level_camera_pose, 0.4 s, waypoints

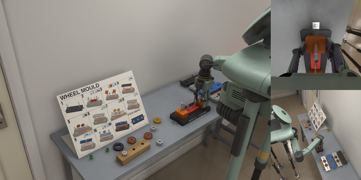R 378 809 1255, 1 100 -1, 63 -1 -78, 58. Base. Camera 865, 0 50 86, 100 0 0
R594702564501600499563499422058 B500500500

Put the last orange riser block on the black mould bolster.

R594702564501600499563499422073
